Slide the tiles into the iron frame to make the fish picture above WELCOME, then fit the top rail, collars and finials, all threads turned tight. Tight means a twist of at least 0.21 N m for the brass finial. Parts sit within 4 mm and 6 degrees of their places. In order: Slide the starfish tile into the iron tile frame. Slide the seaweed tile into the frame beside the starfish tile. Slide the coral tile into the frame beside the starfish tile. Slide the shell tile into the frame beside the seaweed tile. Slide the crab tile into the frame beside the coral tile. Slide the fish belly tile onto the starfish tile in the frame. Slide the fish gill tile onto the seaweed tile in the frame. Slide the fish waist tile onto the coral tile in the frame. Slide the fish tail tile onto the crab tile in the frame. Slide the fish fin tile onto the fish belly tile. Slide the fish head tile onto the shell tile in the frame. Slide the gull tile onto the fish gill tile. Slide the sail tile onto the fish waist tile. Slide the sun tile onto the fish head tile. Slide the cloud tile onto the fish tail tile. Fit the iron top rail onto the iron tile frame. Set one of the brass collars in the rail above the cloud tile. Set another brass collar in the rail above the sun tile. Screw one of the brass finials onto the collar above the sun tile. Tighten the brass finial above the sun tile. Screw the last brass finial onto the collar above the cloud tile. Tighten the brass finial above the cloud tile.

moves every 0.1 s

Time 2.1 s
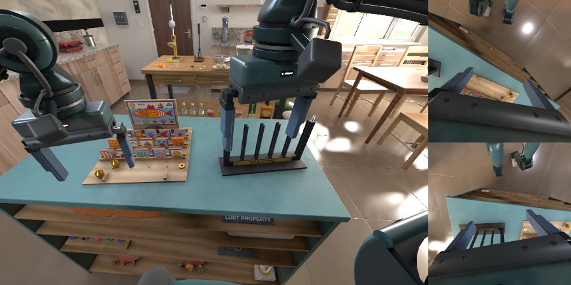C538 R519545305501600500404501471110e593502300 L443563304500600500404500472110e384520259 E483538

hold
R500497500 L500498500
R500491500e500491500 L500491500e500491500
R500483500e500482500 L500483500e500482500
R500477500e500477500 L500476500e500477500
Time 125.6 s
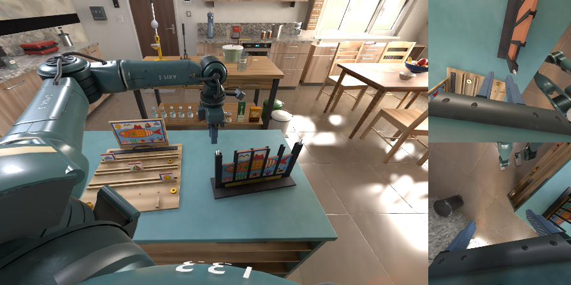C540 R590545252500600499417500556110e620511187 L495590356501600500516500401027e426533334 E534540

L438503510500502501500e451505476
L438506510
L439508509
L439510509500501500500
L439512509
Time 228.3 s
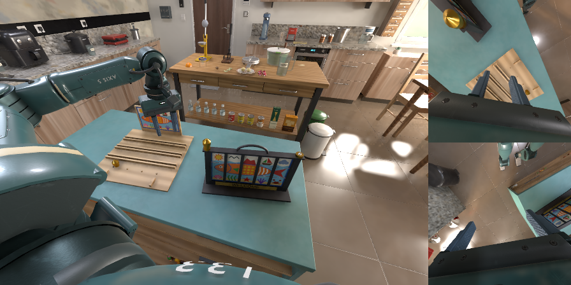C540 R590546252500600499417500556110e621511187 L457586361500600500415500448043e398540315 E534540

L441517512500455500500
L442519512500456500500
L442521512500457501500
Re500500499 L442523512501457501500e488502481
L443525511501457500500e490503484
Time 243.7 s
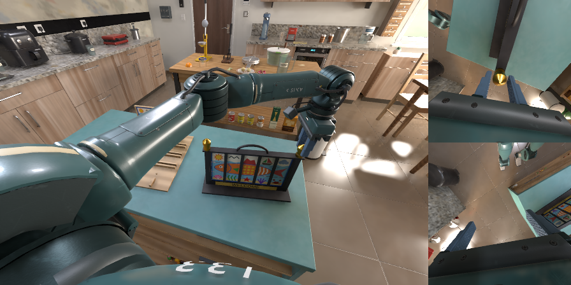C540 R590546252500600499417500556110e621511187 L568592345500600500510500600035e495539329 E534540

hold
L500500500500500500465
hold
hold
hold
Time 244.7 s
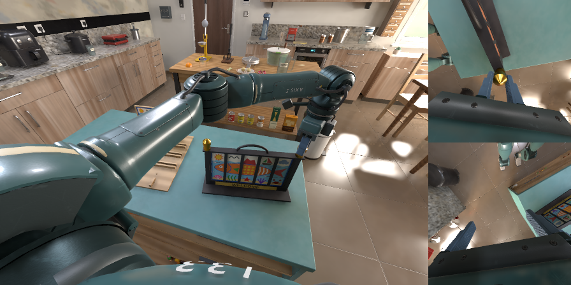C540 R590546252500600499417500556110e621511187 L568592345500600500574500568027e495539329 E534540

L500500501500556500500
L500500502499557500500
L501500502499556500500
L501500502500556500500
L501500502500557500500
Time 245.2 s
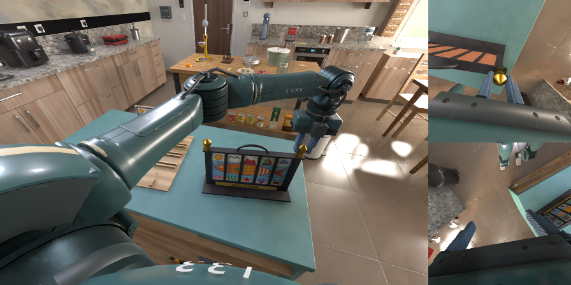C540 R590545252500600499417501556110e621511187 L568592345499600500596500472027e495539329 E534540

L502500502500557500500
L502500502500556500500
L502500502500556499500
L502500502500557499500
L503501501500557499500
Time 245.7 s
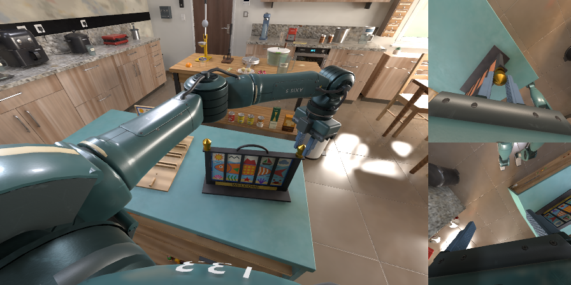C540 R590546252500600499417501556110e621511187 L568592345499600500525501403027e495539329 E534540

L503501501499556499500
L503501501499556499500
L503500500499556499500
L503500500499557499500
L503500500499557500500
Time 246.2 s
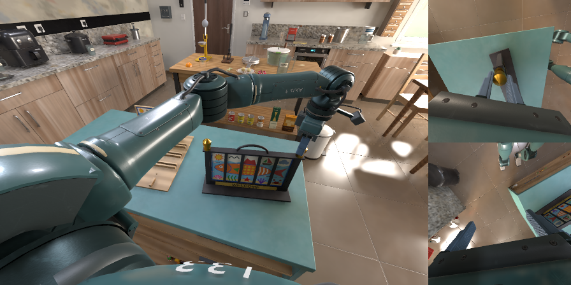C540 R590546252500600499417501556110e621511187 L568592345499600501430500428027e495539329 E534540

L503500500499557500500
L502500499499556500500
L502500499498556500500
L502500499498557500500
L502500499499557500500
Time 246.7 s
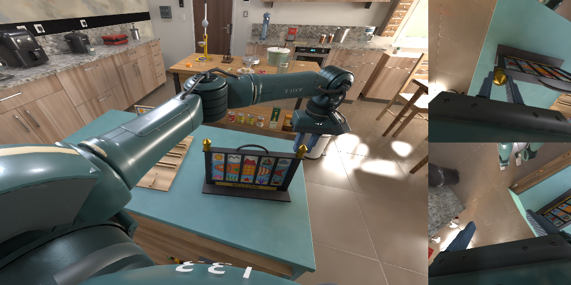C540 R590546252500600499417501556110e621511187 L568592345500600500403500523027e495539329 E534540

L501500499500557500500
L501500499499556500500
L501500499499556500500
L501500499500544500500
L500500500500522500500
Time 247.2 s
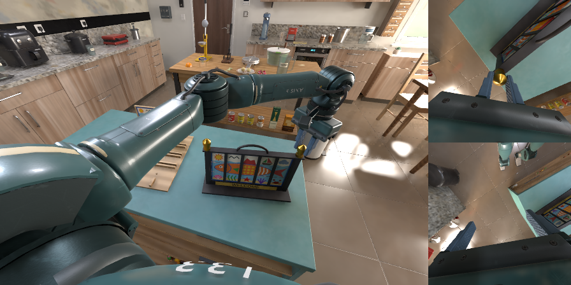C540 R590546252500600499417501556110e621511187 L568592345500600500457500590027e495539329 E534540

L500500500
hold
hold
L500500500500500500510
L500500500500500500508
hold
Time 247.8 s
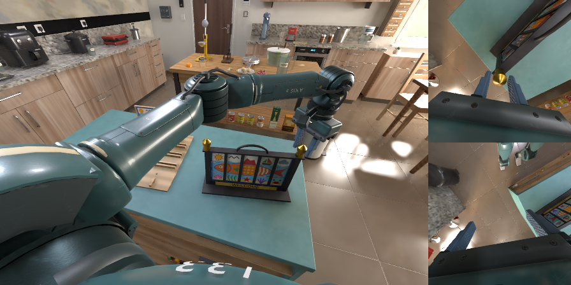C540 R590546252500600499417500556110e621511187 L568592345500600500459500591035e495539329 E534540

hold
L500500500500487500500
L500500500500466500500
L500500500500450500500
L500500500500444500500
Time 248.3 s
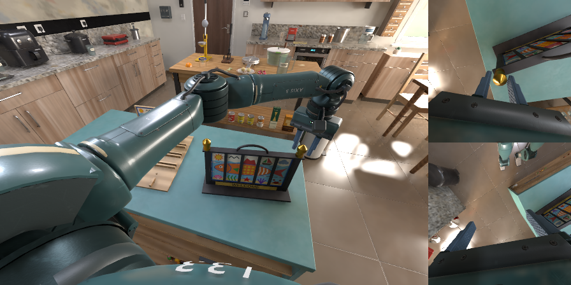C540 R590546252500600499417500556110e621511187 L568592345500600500418500558035e495539329 E534540

L500500500500444500500
L500500500500444500500
L500500500500444500500
L500500500501444500500
L500500500501443500500
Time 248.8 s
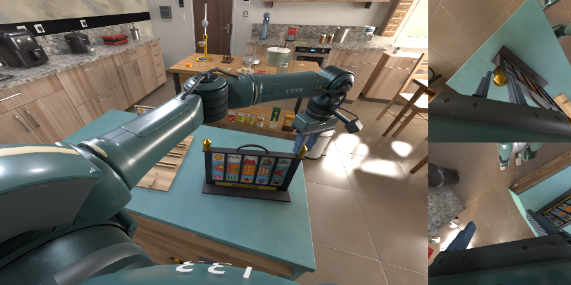C540 R590546252500600499417500556110e621511187 L568592345500600500409500459035e495539329 E534540

L500500500500443500500
L500500500500443500500
L500500500500444500500
L500500500500444500500
L500500500500444500500
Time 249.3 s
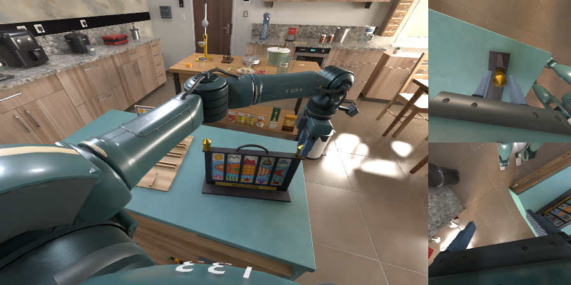C540 R590546252500600499417500556110e621511187 L568592345500600500489500401035e495539329 E534540

L500500500500443500500
L500500500501444501500
L500500500501444501500
L500500500501444500500
L500500500500444500500
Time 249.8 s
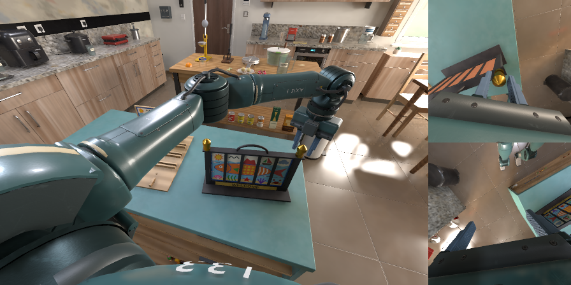C540 R590546252500600499417500556110e620511187 L568592345499600500580501440035e495539329 E534540

L500500500500443500500
L500500500500444500500
L500500500501444500500
L500500500501443500500
L500500500500443500500
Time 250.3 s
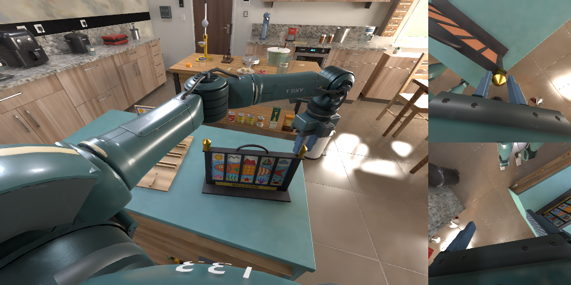C540 R590546252500600499417500556110e621511187 L568592345500600500592500538035e495539329 E534540

L500500500500456500500
L500500500500478500500
hold
hold
L500500500500500500465
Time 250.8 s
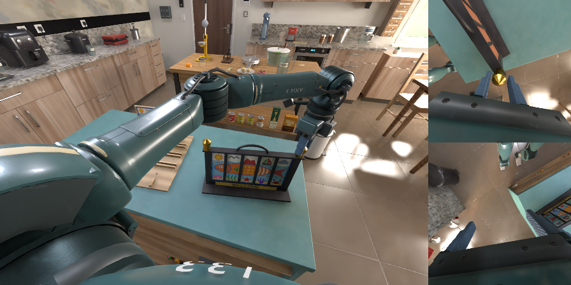C540 R590546252500600499417500556110e621511187 L568592345500600500577500564035e495539329 E534540

hold
hold
hold
L501500501500513500500
L501500501500535500500
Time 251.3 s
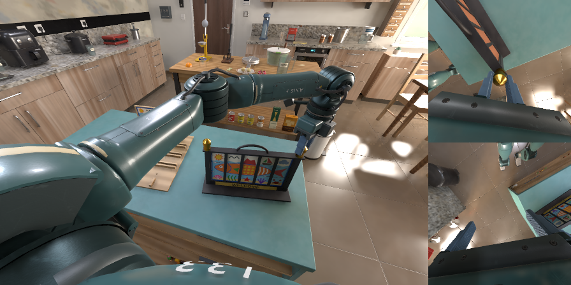C540 R590546252500600499417501556110e621511187 L568592345499600500585501553027e495539329 E534540

L501500501500550500500
L501500501500556500500
L501500501500557500500
L501500501499557500500
L501500501499557500500
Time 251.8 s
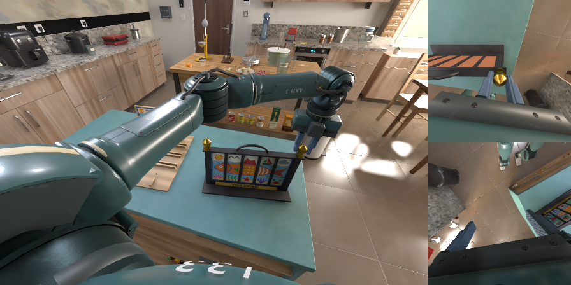C540 R590546252500600499417501556110e621511187 L568592345499600500590501456027e495539329 E534540

L502500501499557500500
L502500501500558499500
L502500501500558499500
L502500501499558499500
L502500501499557499500
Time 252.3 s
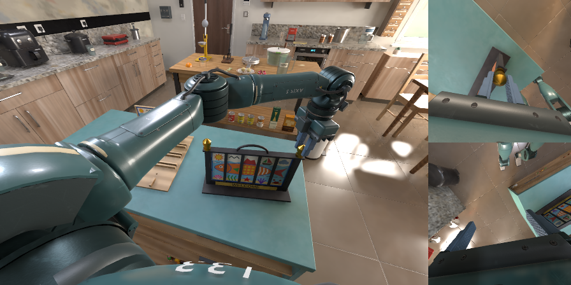C540 R590546252500600499417501556110e621511187 L568592345499600500508500400027e495539329 E534540

L502500501499557499500
L502500500499557499500
L502500500499557500500
L502500500499558500500
L502500500499558500500
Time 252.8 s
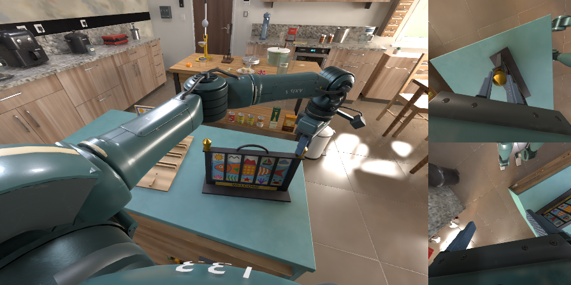C540 R590546252500600499417501556110e621511187 L568592345499600501418500443027e495539329 E534540

L502500500498557500500
L502500500498557500500
L502500500499557500500
L501500500500557500500
L501500500500558500500
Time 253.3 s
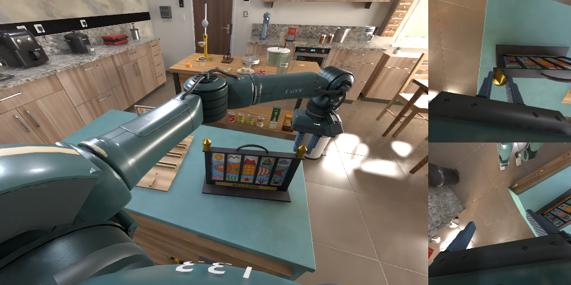C540 R590546252500600499417501556110e621511187 L568592345500600500409500541027e495539329 E534540

L501500500499558500500
L501500500499557500500
L501500500500544500500
L501500500500522500500
L501500500500507500500
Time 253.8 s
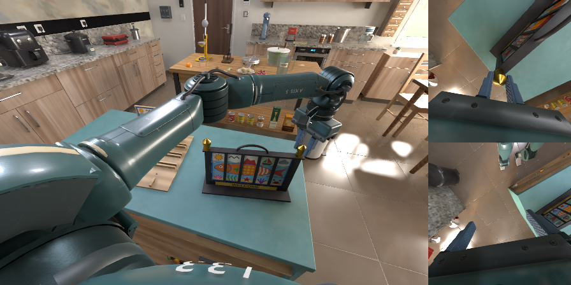C540 R590546252500600499417501556110e621511187 L568592345499600500458500591027e495539329 E534540

hold
hold
L501500500500499500510
L501500500500499500508
hold
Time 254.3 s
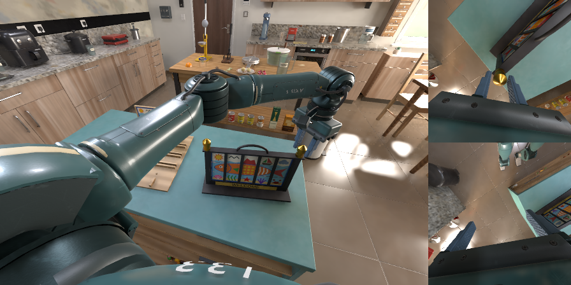C540 R590546252500600499417500556110e620511187 L568592345499600500459500591035e495539329 E534540

hold
L500500500500488500500
L500500500500466500500
L500500500500450500500
L500500500500445500500
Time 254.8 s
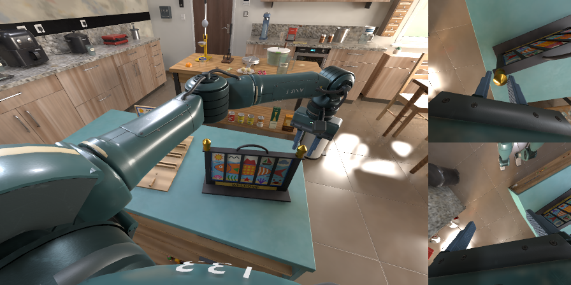C540 R590546252500600499417500556110e620511187 L568592345499600500419500558035e495539328 E534540

L500500500500443500500
L500500500501443500500
L500500500501444500500
L500500500500444500500
L500500500500444500500
